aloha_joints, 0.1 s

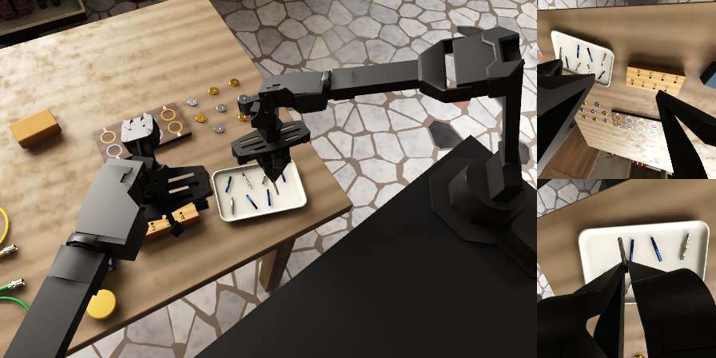R joints 42 29 85 14 74 51, 358 -133 74, -25 9 -96, 24 97 2, 4. L joints 50 16 83 8 64 23, 360 77 186, 9 -29 -95, 43 88 -23, 66. Camera 68 186 826, 33 -36 -87, -63 -77 8
[0.869, 0.285, 1.456, 0.135, 1.118, 0.398, 1.00, 0.741, 0.510, 1.479, 0.244, 1.290, 0.897, 0.06]

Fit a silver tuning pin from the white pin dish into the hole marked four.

[0.807, 0.257, 1.551, 0.214, 0.986, 0.171, 1.00, 0.804, 0.497, 1.464, 0.130, 1.234, 0.978, 0.00]
